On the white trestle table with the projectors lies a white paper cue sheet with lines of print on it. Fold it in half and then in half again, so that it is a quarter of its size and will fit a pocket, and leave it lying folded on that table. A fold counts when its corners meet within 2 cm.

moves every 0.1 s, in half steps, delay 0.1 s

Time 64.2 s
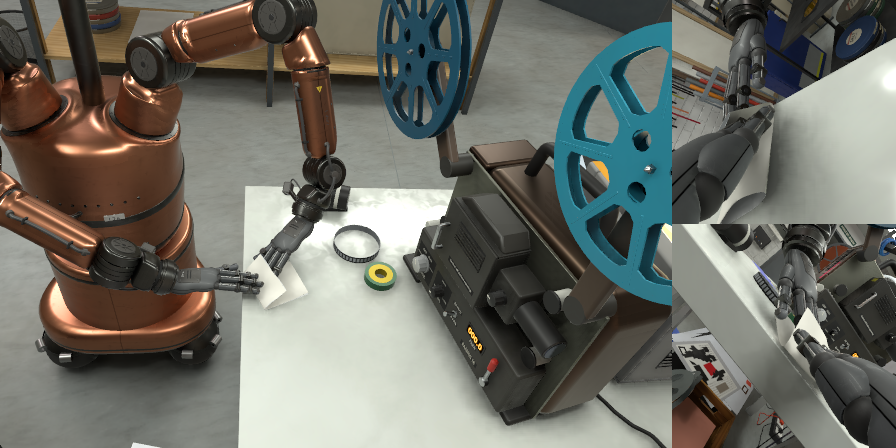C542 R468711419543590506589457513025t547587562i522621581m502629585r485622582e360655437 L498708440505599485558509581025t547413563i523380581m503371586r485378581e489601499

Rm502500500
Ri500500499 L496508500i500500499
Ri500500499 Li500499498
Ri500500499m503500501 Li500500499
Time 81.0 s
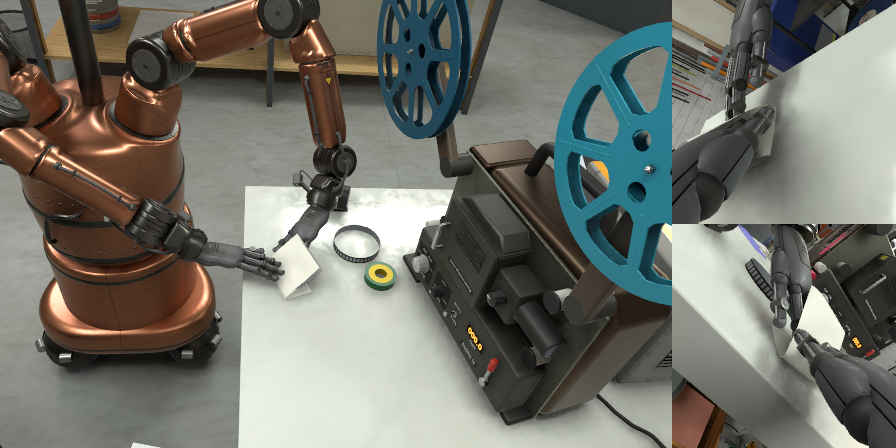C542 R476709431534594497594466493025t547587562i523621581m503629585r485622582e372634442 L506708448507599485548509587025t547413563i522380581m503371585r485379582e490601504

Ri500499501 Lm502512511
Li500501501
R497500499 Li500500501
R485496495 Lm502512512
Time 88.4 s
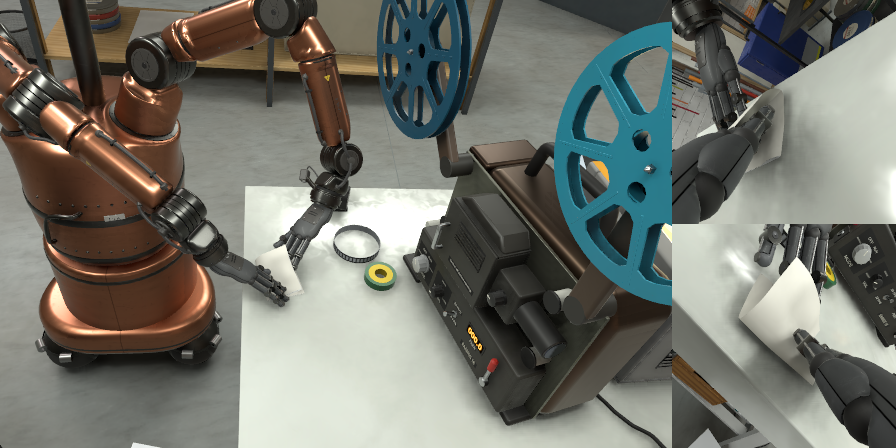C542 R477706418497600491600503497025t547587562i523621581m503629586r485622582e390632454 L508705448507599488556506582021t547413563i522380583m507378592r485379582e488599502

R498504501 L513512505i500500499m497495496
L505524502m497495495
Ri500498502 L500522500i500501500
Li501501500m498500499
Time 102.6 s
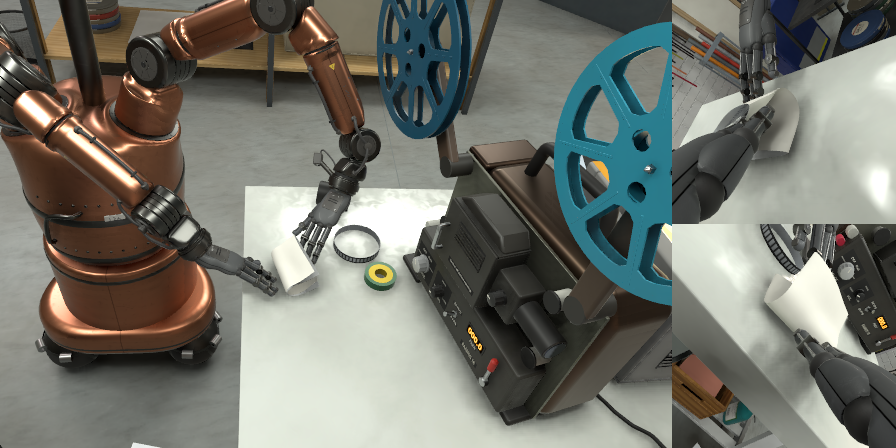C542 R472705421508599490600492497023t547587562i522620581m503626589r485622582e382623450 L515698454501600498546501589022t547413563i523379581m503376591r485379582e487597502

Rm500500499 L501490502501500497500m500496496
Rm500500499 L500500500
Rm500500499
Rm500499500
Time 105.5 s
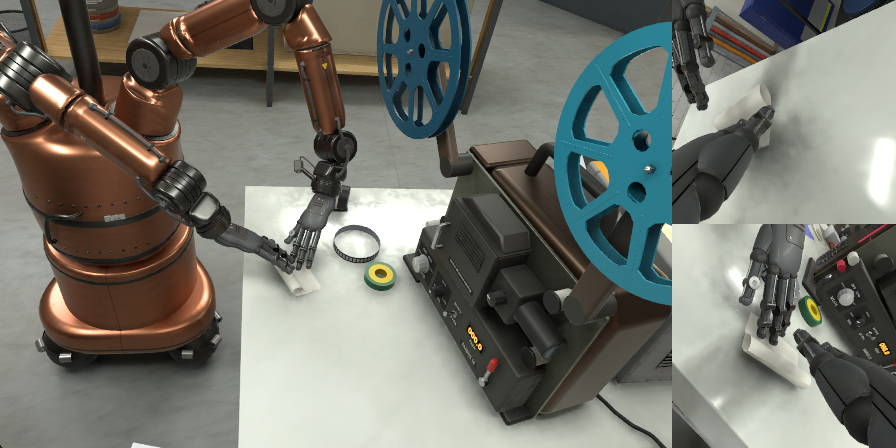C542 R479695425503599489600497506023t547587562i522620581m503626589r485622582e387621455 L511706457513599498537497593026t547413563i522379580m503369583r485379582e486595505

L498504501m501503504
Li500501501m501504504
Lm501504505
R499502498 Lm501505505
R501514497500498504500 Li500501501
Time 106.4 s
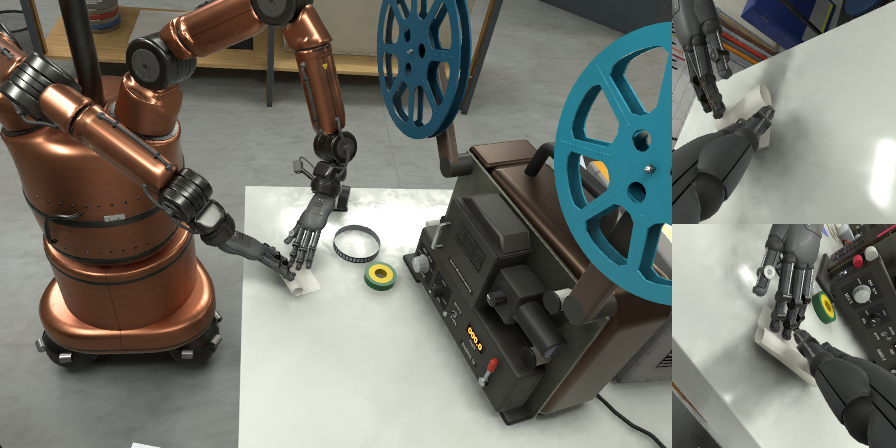C542 R479699425499599488600502510023t547587562i522620581m503626589r485622582e390626456 L511706457512599498537498593026t547413563i522379581m503369583r485379582e486595505

R500524500500498504500m501500500 Lm501506507
R500526500500498504500m502500499 Lm501506507
R499522498500498504500 Li500501500m502507507
R497516499m501501498 Li500500499
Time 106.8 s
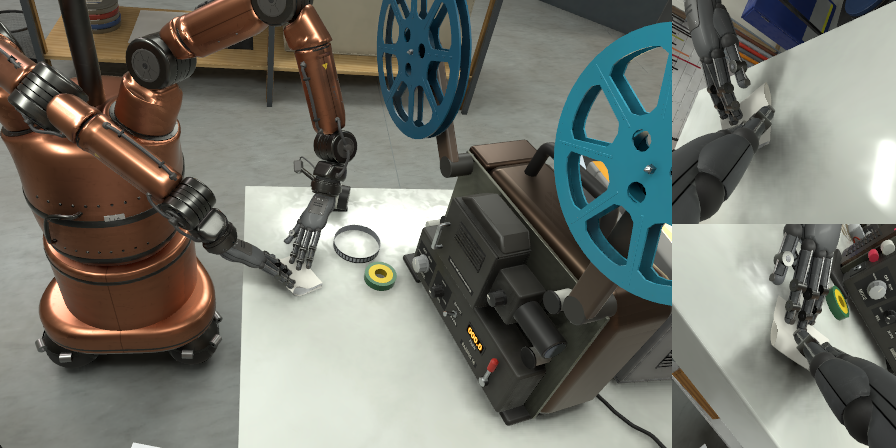C542 R480704424497599487599504511023t547587562i522620581m503627588r485622582e392630456 L511706457512599497537498593026t547413563i523379582m503370584r485379582e486595506

Rm501501497 Lm502507507
Rm501501497 Li500500499
Rm501501496 Li500500499
Rm501501496 Li500500498
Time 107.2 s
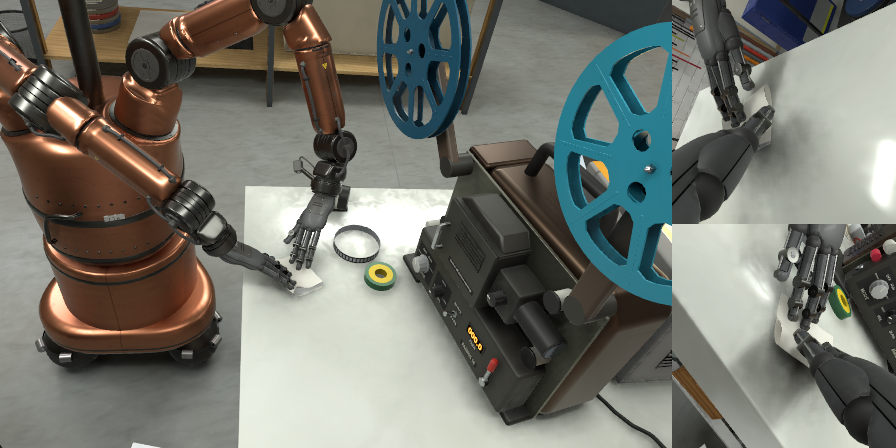C542 R479705424498599487599504512025t547587562i522621581m504629586r485622581e392631456 L511706457512599497537498593025t547413563i523380583m503371585r485379582e487595505

R500502500m501501495 Li500499497
R500492500m501500498 Li500499497m503507507
R500480500501500502500m501499500r501499502 Li500498496
R500468500i500499502m500499503 Li500498495
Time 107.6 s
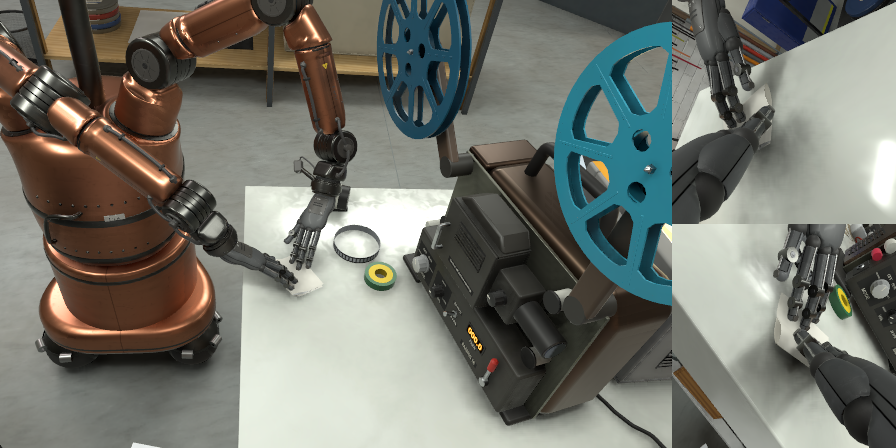C542 R480704424497599487599505512026t547587562i522621580m504631581r485622581e392631456 L511706457512599497537498593025t547413563i523380582m503371585r485379582e486595506

R495460498500500500500m499499504r500499500 L501500502i499497494
R490456491499500498500i500500501r500501498 L500490500i500498496m502507508
R476452479500502496500i500500499m499498504 L499480498i500501501
R464450469m500499502r500502497 L500472500
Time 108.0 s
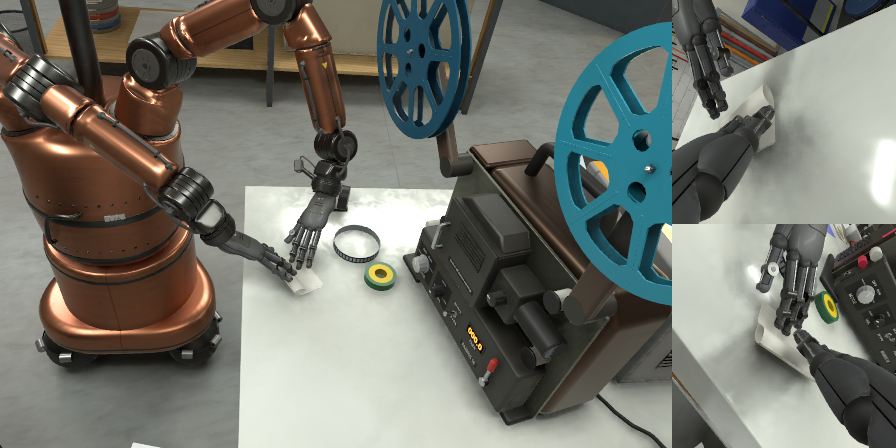C542 R479696423497599487599504512025t547587562i522620582m504630584r486620584e390626456 L511705457512599498537497593025t547413563i523378577m505373588r485379582e486594505

R458448465500502496500i500500499 L501462502i500502503m500502501
R458450465i500499500 L502458504i500501502m499496496
R470464473501502497500 L507446508i500501502m498494494
Ri500503496r499502497 L515436511i500500501m498495495
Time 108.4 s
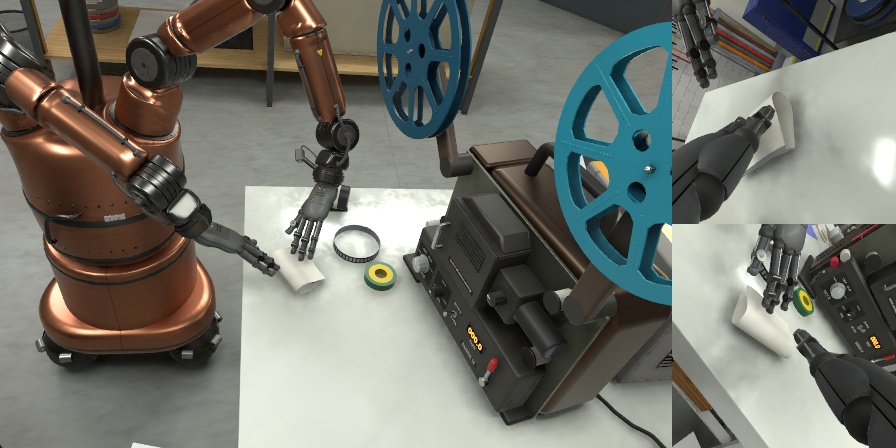C542 R470685415500599487599501510023t547587562i522618585m504629586r486620584e381617451 L511697457513599499537496593022t547413563i523379581m505376591r485379582e482589506

L519430514500502500500
L520430518
Rr500502497 L513452512500502500500
Ri500499500 L504480505
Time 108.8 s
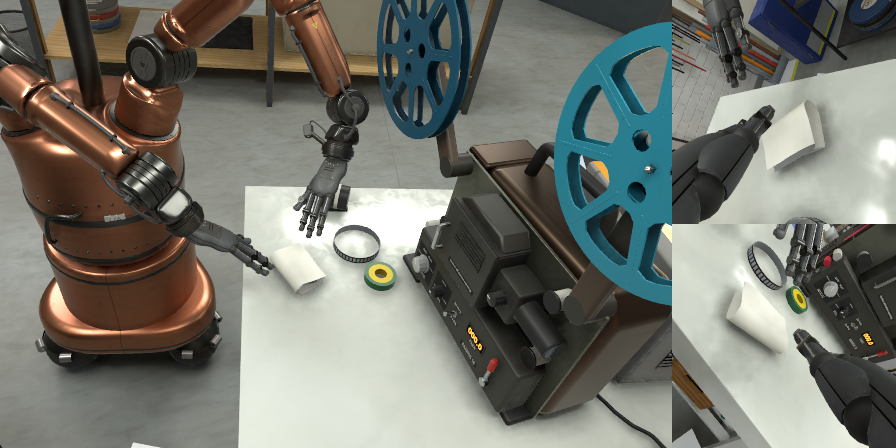C542 R469684414501599488600500510023t547587562i522618584m504629586r485620585e380616450 L515682460513599499538496592025t547413563i523379581m503372586r485379582e475582509

R500500500i501502497
hold
L500502500
Ri500503496 L496520502502498499500
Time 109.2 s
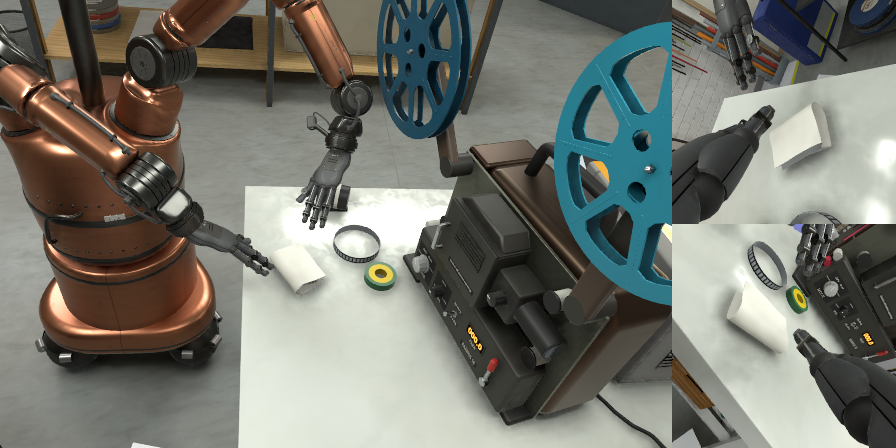C542 R469684414501599488600500510023t547587562i522618585m504629586r485619585e380616450 L516680461513599499539496592025t547413563i523379581m503372586r485379582e474581510

L492546501505496496500
R503506514498498501500 L488560503504494494500e519518494
R511516532499494503500i500499500 L488560503504494494500e523522497
R515520543499492503500i500502497 L493552503503496497500
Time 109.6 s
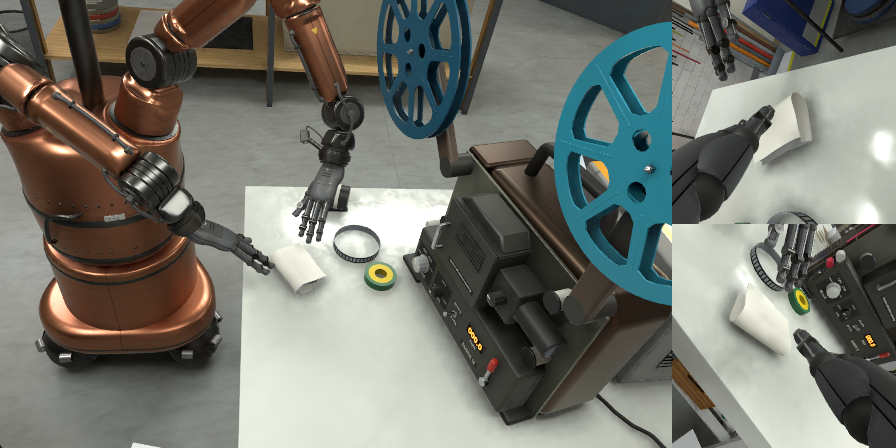C542 R469685416500599487599501511023t547587562i522618585m504629586r485619585e380616451 L514690461516599502535492593025t547413563i523379581m503372586r485379582e477583508

R516524545496492502500 L496542500502498499500
R514524546496492502500 L496534500
R514522544497492503500 L496532502500498500500
R512526536497494503500 L498532501
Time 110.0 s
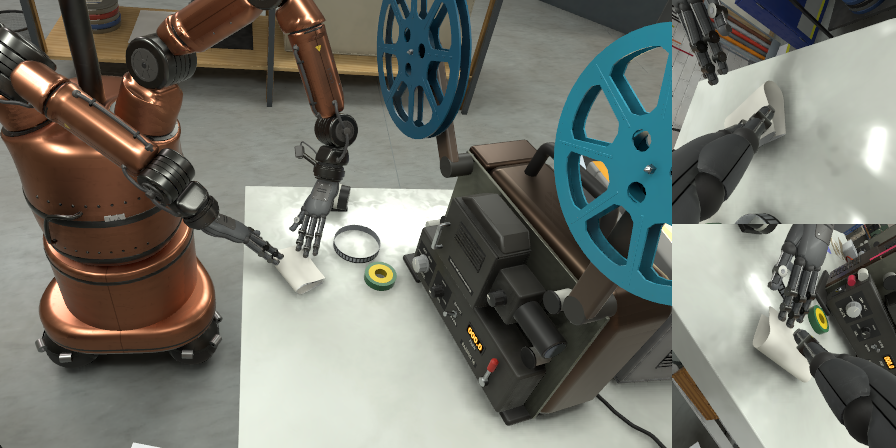C542 R473690426500599485599503517023t547587562i522618585m504629586r485619585e383615453 L513699461517599504534491594025t547413563i523379581m503371586r485379582e481588507

R511534526497494503500 L498532501
R505536513499494503500 L498522501
R502536506498496501500
R500534500498498501500
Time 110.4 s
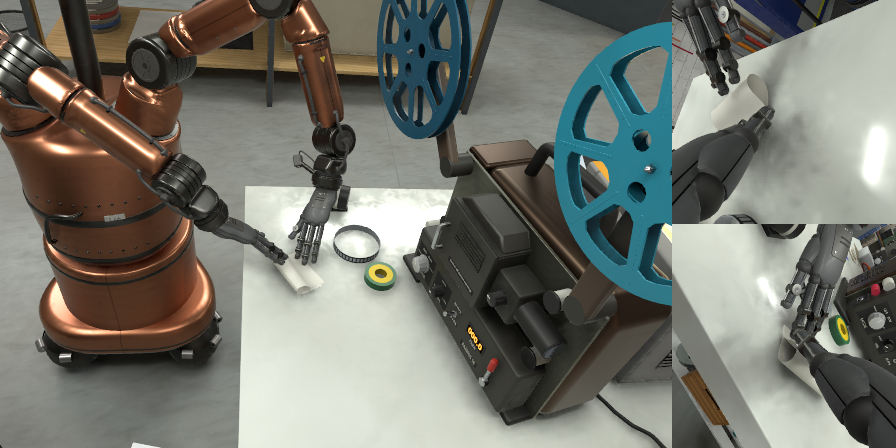C542 R475697431498599483598506521023t547587562i522618585m504629586r485619585e386617455 L513705461516599503533492594026t547413563i522379581m503369583r485379582e485592507

R500528500 L500504500m501503503
R500526500
R500526500 Li500501501m502504504
R499518498i501503496
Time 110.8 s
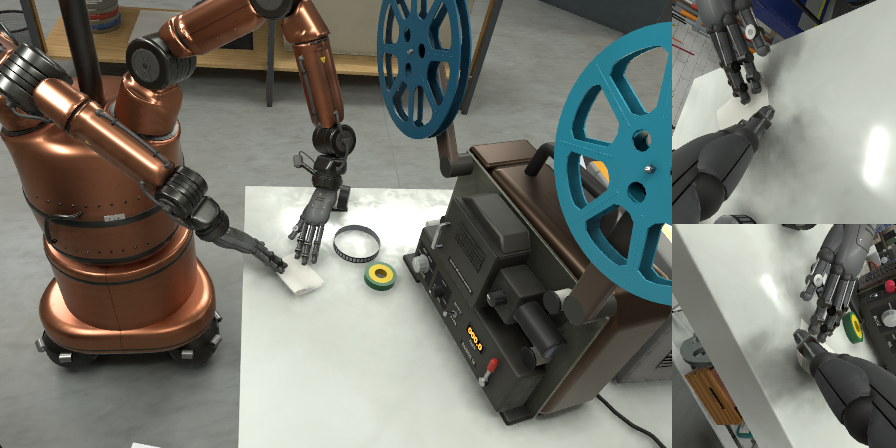C542 R475704431498598482597506522023t547587562i522618585m504629586r485620585e388621455 L513705461516599502533492594026t547413563i522379581m503369583r485379582e485593507

R498512501i501503495r500502497 Lm502504505
Ri501503495r500502497 Lm502504505
Ri501501498r500502496 L498504501
Ri501501497r500502497 Li500501501m502505506
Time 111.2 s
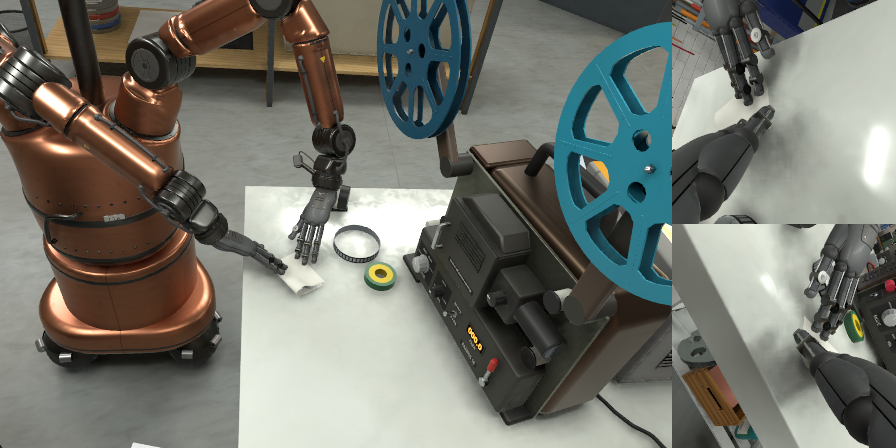C542 R475705431500598482598504522025t547587562i522619583m504630585r485621583e387623454 L513705461516599502533492594026t547413563i522379581m503370584r485379582e485593507

R501502502i501501497r500502496 L500504500504500498500
R503494501i501501496m500498501r500502496 Lm503505506
R502484499502500504500m500498502r500502496 Li500501500
R502472499i502503493r500501498
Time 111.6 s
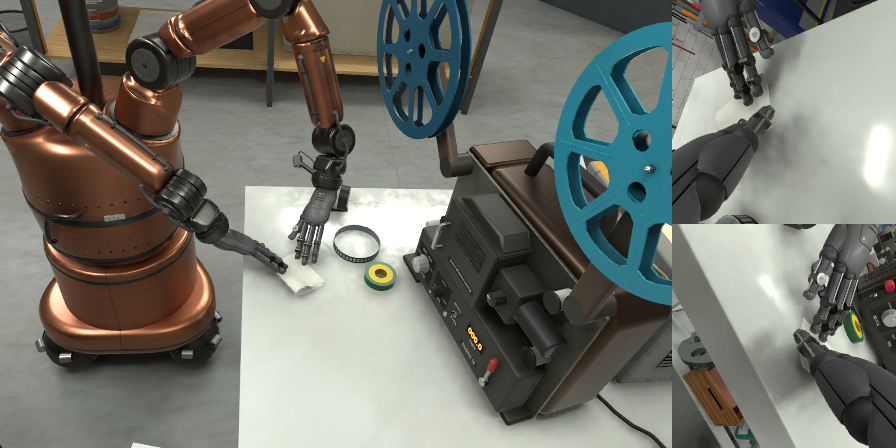C542 R475704431499598483597505522024t547587562i522620582m504629586r485622582e388622454 L513704461517599502533492594025t547413563i523380582m504370584r485379582e485592507

R500464500502502499500i500501499 L500498500m502506506
R497462499i500500502m500501500r500501499 L501490497
R492462486504502498500i499498504m500501499 L502482495i500499500m501505506
R488460470503506497500 L501472497500500500500
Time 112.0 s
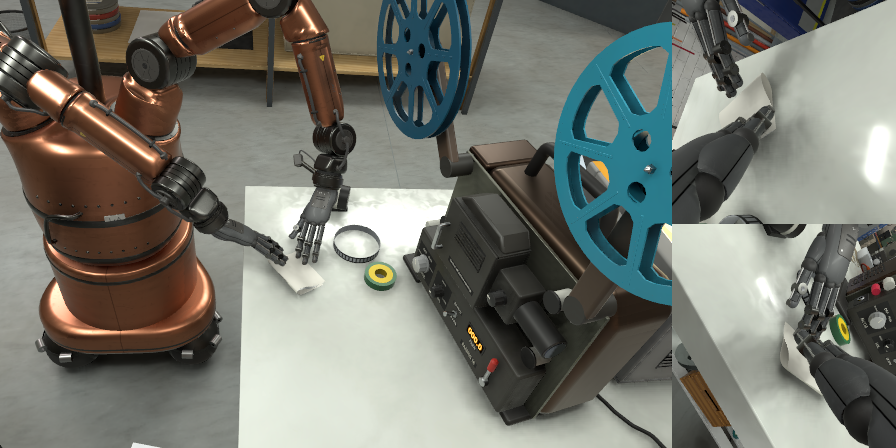C542 R475696430499599484598504521025t547587562i523621580m504629586r486621583e386618455 L513703461517599503533492594023t547413563i522381581m505374588r485379582e484592507

R484462461503508497500i500500501r500502498 L500464500m499499499
R482462460504508498500 L501462502498500501500m498498497
R480462456504508498500 L507452501499502503500m498497496
R482464456503508497500i500500499 L516438502497502503500m499497496
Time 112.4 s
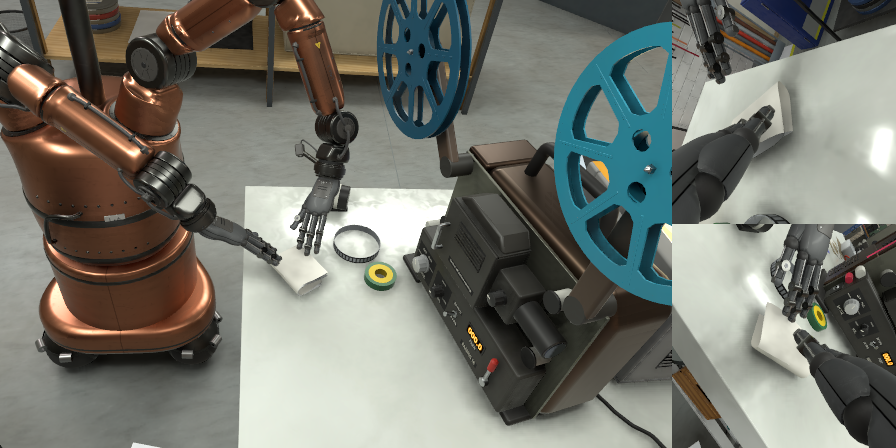C542 R471688422500599487599502515025t547587562i523621581m504629586r485622581e382616452 L514695460516599502533493594024t547413563i523380581m504374589r485379582e481587507

R488474470 L519430503497504503500
R495490487i500501498 L519432505498504505500m500499499
R499498498i500501499 L514452503
Ri500502498 L505482502499502503500
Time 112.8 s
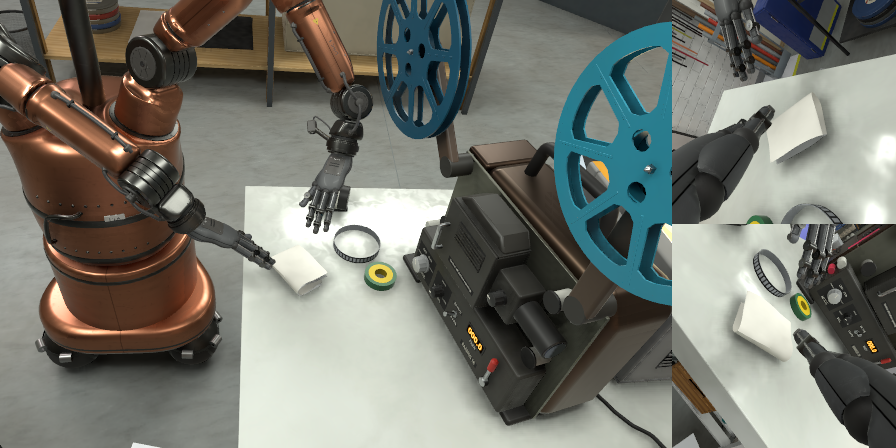C542 R469684416501599488599500513024t547587562i523620583m504629586r485622581e380616451 L518681461513599500536496593025t547413563i523380582m504371585r485379582e476582509

hold
Ri500502498 L500500500
hold
L500518489499504498500
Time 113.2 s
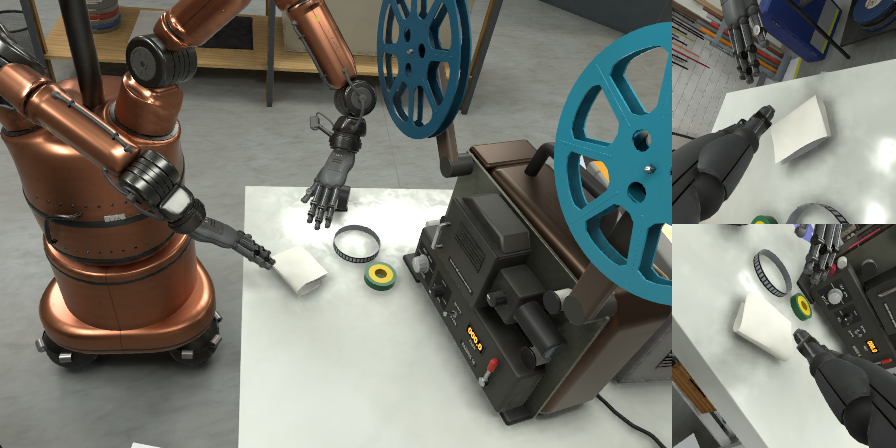C542 R469684417501599488599501513025t547587562i523621581m504629586r485622581e380616451 L518680461512599499536496593025t547413563i523380582m504371586r485379582e475582510

L499546477500508496500
R504510500500498500500 L501560470500512494500e533536480
R509524501498494501500 L499560466500514494500e533540480
R511532500498490501500 L496556474500510496500
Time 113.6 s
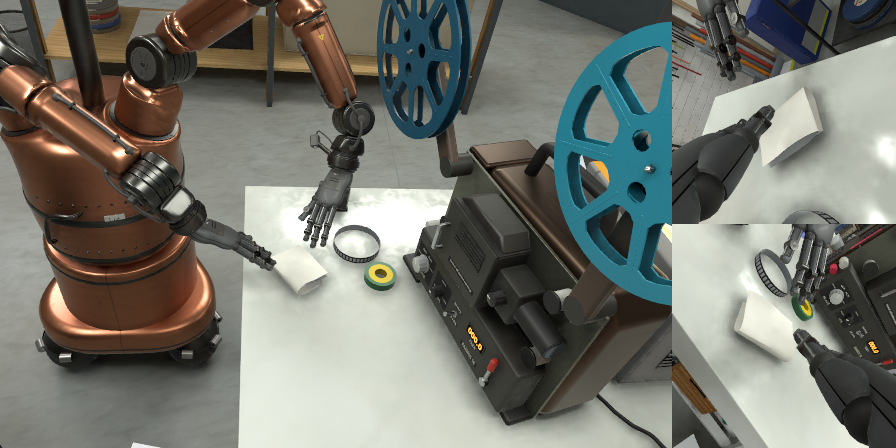C542 R470685417501599487599501514025t547587562i523621581m504629586r485622581e380616450 L518690456515599498543495590025t547413563i523380582m504371586r485379582e480587506

R511534500497490499500 L494548479499506498500
R511532500497490499500 L491540484499504498500
R512532502498490501500 L490534491
R511532500498490501500 L491530493
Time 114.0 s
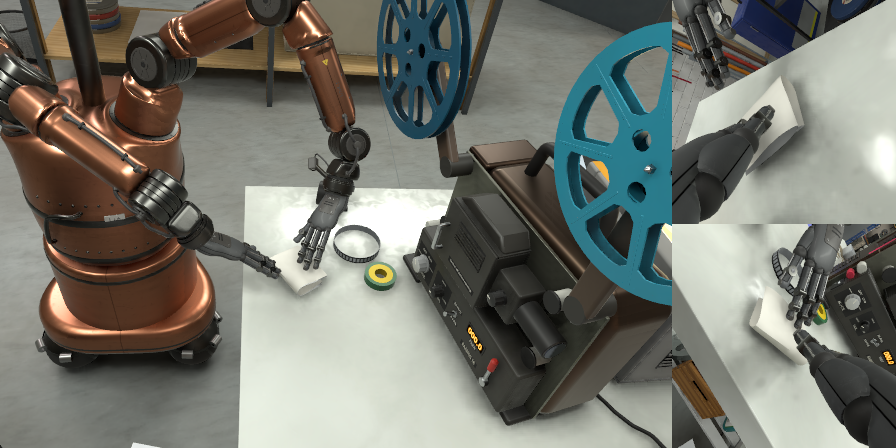C542 R472693417502599486598501522025t547587562i523621581m504629586r485622581e383624450 L517700451517599497547494588025t547413563i523380582m504371586r485379582e485594502

R511532500497490499500 L493528494
R509522501 L494518496
R504508500500498500500 L497506499
hold
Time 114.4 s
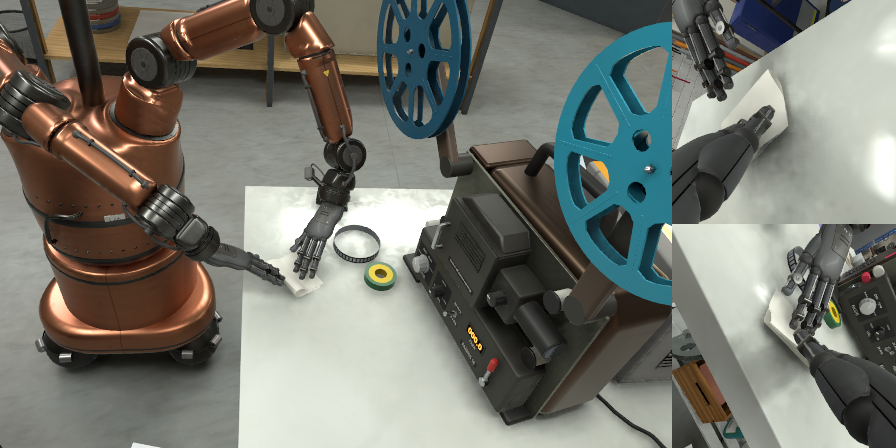C542 R475698417503599485596501527025t547587562i523621581m504629586r486622581e386631451 L515705450517599497547495588026t547413563i522379581m503370584r485379582e487597501

hold
R505502502504498500500 Lm501502502
R509504505507496501500 Lm501502503
R507512506 L500500500
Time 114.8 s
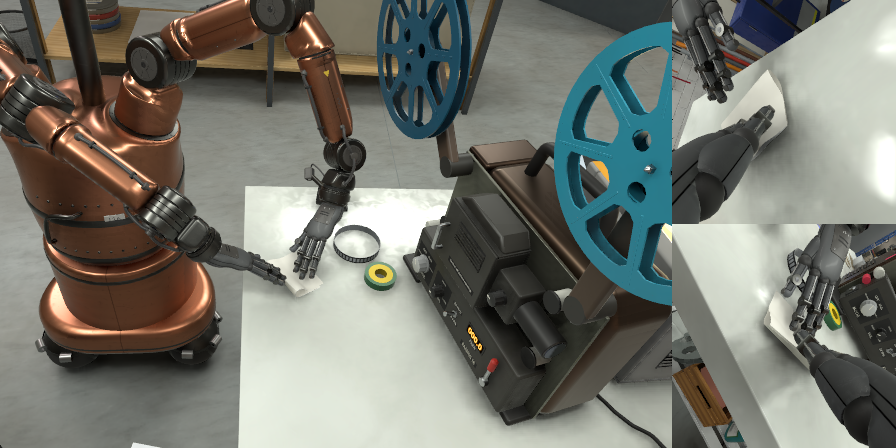C542 R475699417503599487596501528025t547587562i523621581m504629586r486622581e387633451 L515705450517599497547495588026t547413563i522379581m503370584r485379582e487597501

R503514503 L498496501
R499510498 L498490501i501501501m501503503
R494508496 L498486501
R493508494 L497488499
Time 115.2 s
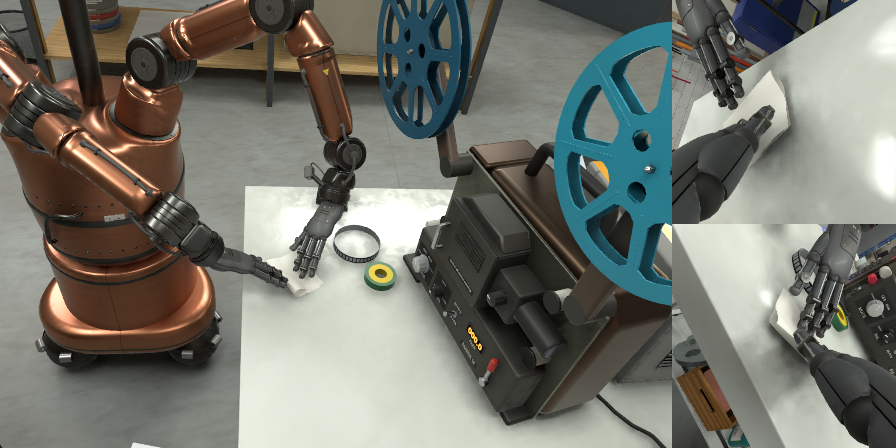C542 R476701417503599488596501529025t547587562i523621581m504629586r486622581e389637453 L515704450517599497547495588024t547413563i523380582m504372587r485379582e486597501

R493508494 L497492499m500499499
R495510498 L497496499i499499499
R495512498 L497498499
R497512497 L497500499
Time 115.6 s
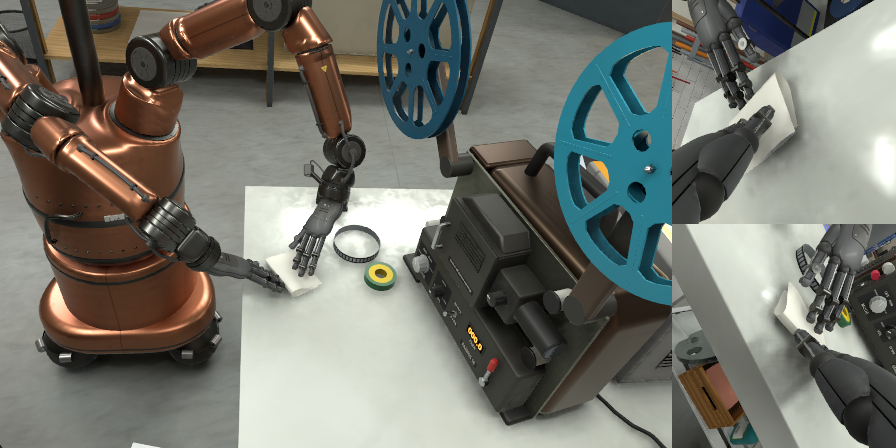C542 R474704416503599488596501529025t547587562i523621581m504629586r486622581e388638452 L515702450517599497547494588025t547413563i523379581m504372586r485379582e485595501

R497510499 L497502499
R498506501 L497506499
R499504498 L497510499
L499510498
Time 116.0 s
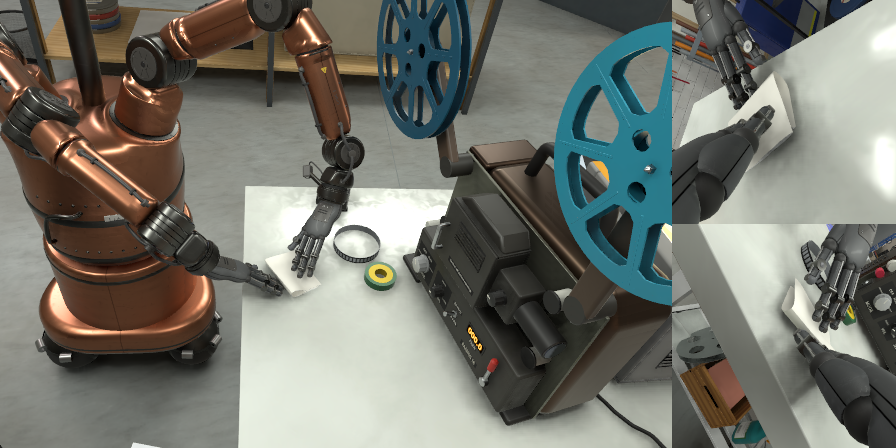C542 R474706416503599488596501529025t547587562i523621581m504629586r486622581e388639452 L514703450517599497547494588025t547413563i522379581m504371586r485379582e486596501

L500508500
L500506500m499500500
hold
hold
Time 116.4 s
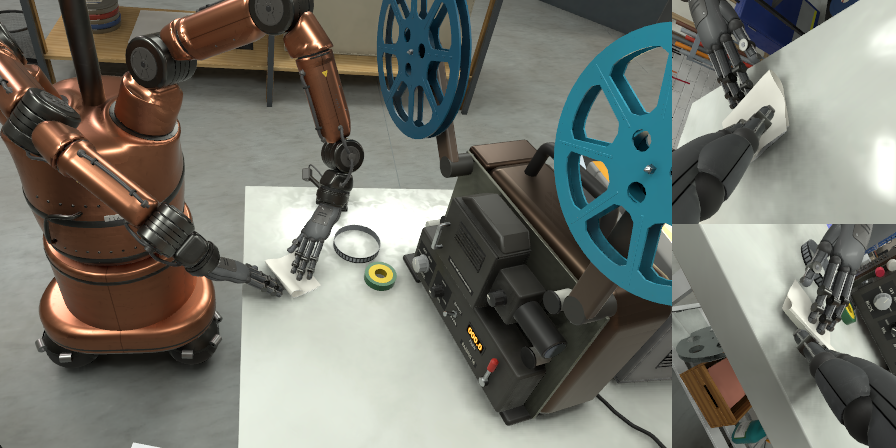C542 R474706416503599488596500529025t547587562i523621581m504629586r486622581e388640452 L514705449517599497547495588026t547413563i522379581m503370584r485379582e486597500

Li501501501m500502502
R498498501
R494488502
R492476501500502500500 Lm500502503
R497468503 Lm500503503
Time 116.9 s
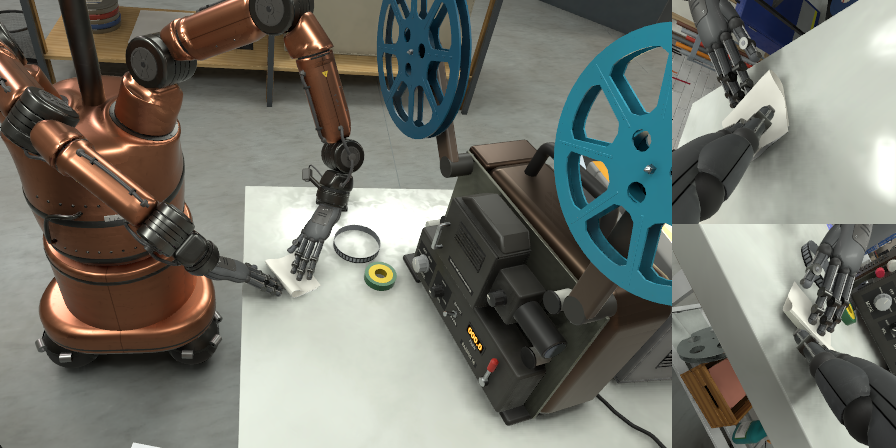C542 R474705416503599488596501529025t547587562i523621581m504629586r486622581e387638451 L514705449517599497547495588026t547413563i522379581m504370584r485379582e487597500

R505468507 Lm500503503
R513480510 Lm500503503
R515494511
R510510509 Lm500503504
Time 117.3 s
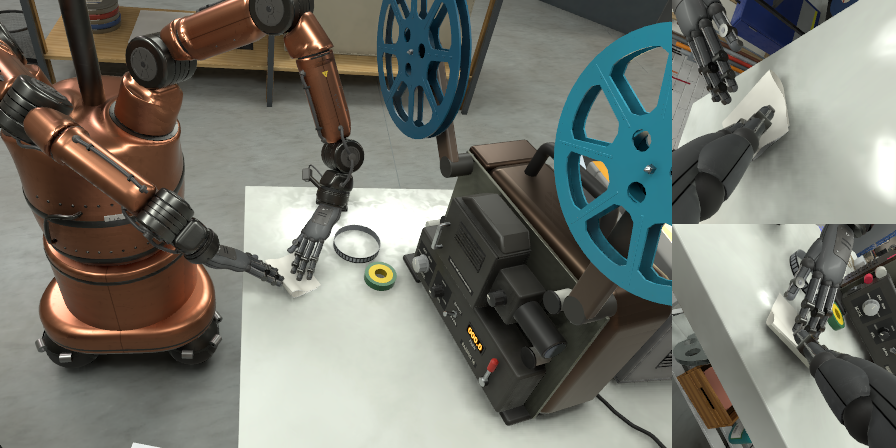C542 R474699417503599488596501528025t547587562i523621581m504629586r486622581e387634451 L514705449517599497547495588025t547413563i522379581m504370584r485379582e487597501

R505518502 L500500500
R499516498 L498492501
R497510497 L498484501
R494506496 L497486499m500503503
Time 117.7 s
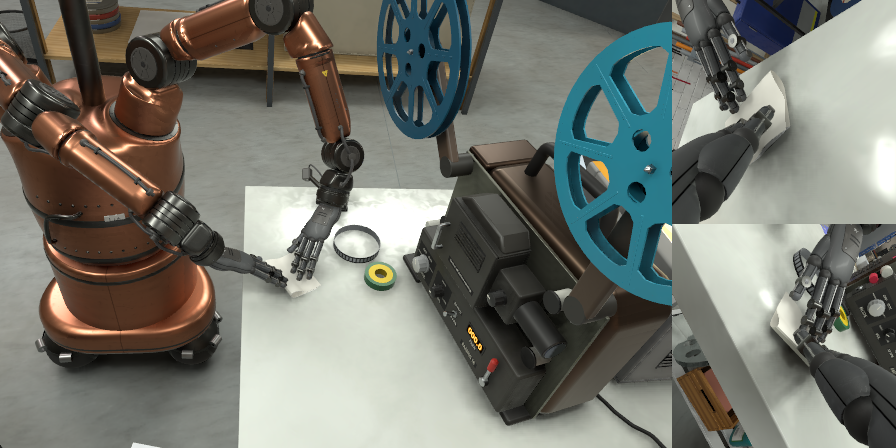C542 R476702418503599488596501528025t547587562i523621581m504629585r486622581e388636452 L514704449517599497547495588025t547413563i523380581m504371586r485379582e486597501

R492508497 Lm500500499
R494512496 L497498497m500498498
R495512498 L497498497
R496510500 L497500497m500499499
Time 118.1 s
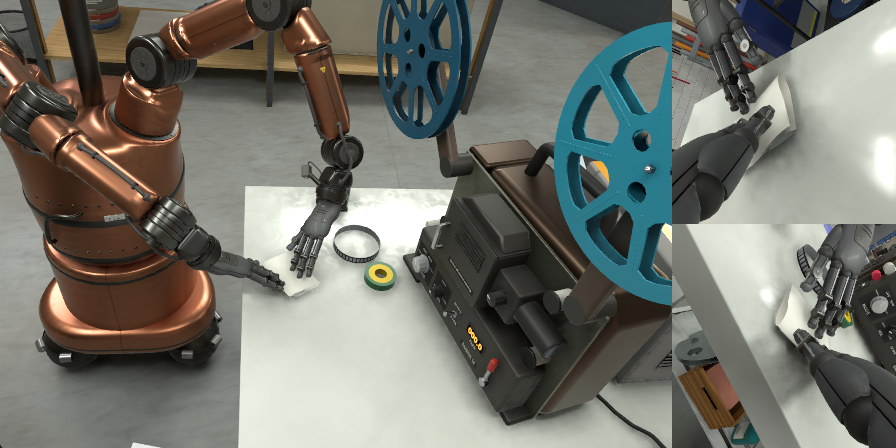C542 R475704417503599488596501528025t547587562i523621581m504629585r486622581e388637451 L514703449517599497547494588024t547413563i523380581m504373587r485379582e485595500

R497508499 L497504499
R499506498 L497510499
L498514501
L500510500
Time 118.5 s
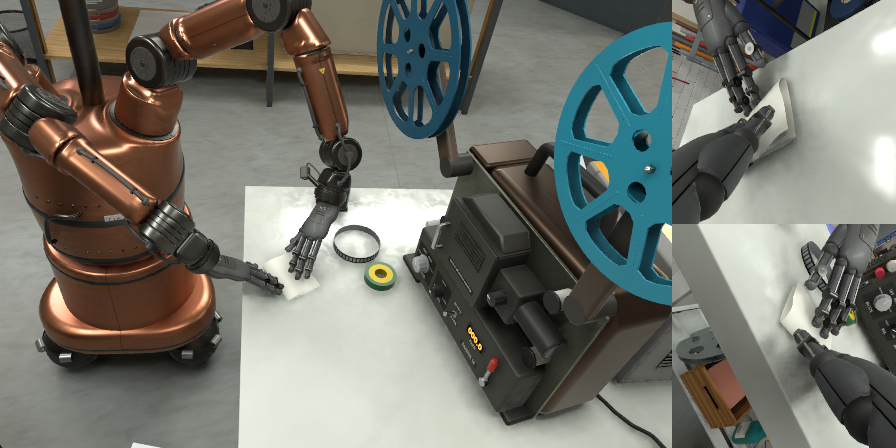C542 R474706417503599488596500528026t547587562i523621581m504630584r486622581e387638451 L513704448517599497547494588025t547413563i523380581m504372586r485379582e485596500

Rm500498502 L500504500
hold
Rm500498503
hold
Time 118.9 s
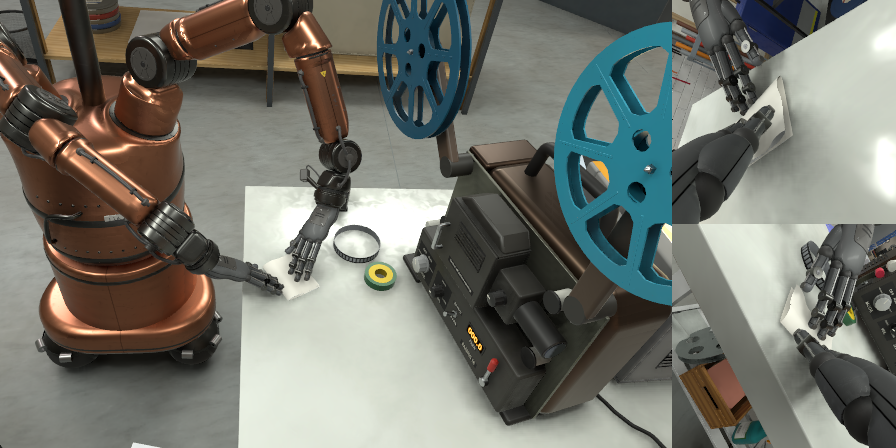C542 R474706417503599488596500528025t547587562i523621581m504630584r486622581e387638451 L513705448517599497547495588025t547413563i523379581m503371585r485379582e486597500

R498498501 Li499500500m501501501
R497496499
R496498495m501498502
R493500494 Lm501501502
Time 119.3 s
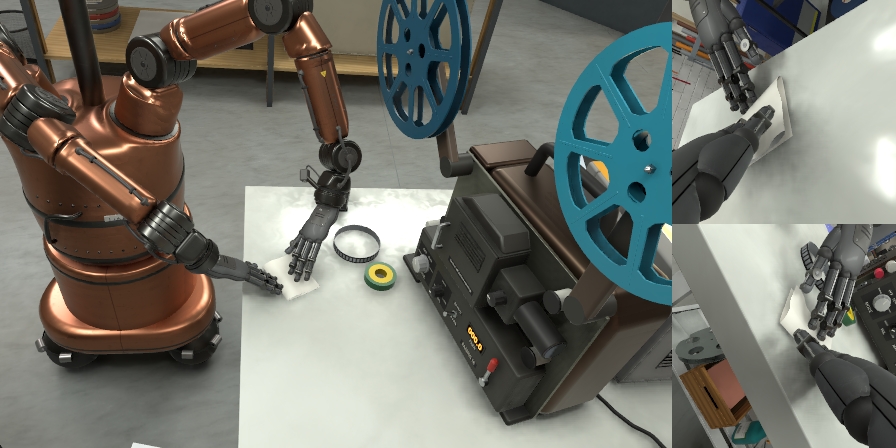C542 R474706417503599488596500528025t547587562i523621581m503629586r486622581e387638451 L513705448517599497547495588025t547413563i522379581m503371585r485379582e486597500

R494502496m500500499
R497502499
L495500498
L491500493i501501501m501501501
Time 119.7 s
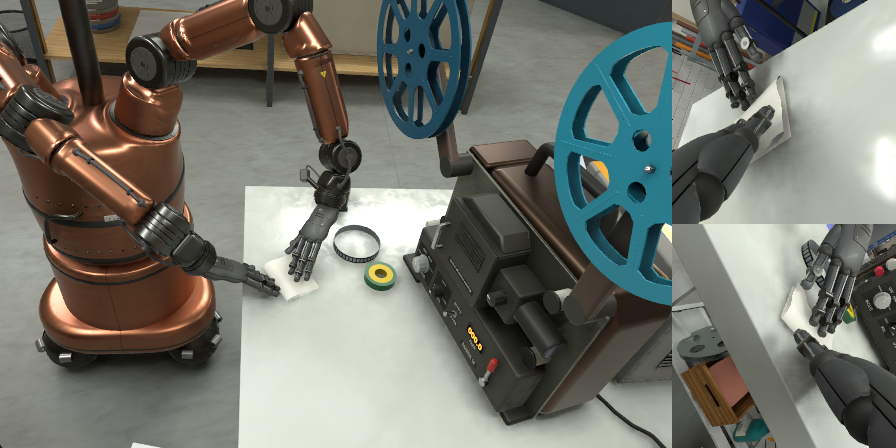C542 R473706416503599488596500528025t547587562i523621581m504628586r486622581e386638450 L513705448517599497547495588026t547413563i522379581m503370584r485379582e486597500

R500500500m500501500 L488500492
L488500492m502501501
L491502495m502503502
Rm500499501 Lm502503502
